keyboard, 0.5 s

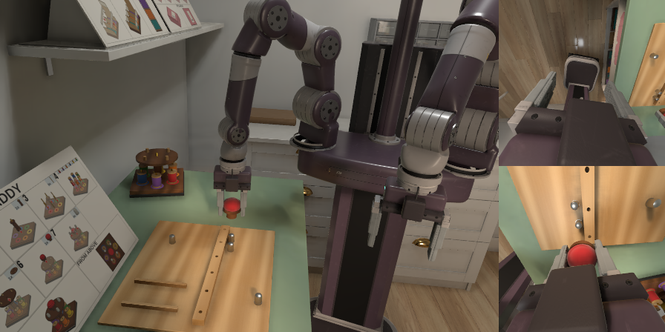R -27 510 852, 0 100 -1, -100 0 0, 49. L 297 395 558, 0 100 0, -93 0 36, 94. Base. Camera 1377, 2 41 91, 100 -4 0

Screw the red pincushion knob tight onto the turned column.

R> a69 r30 w95 q15 x10
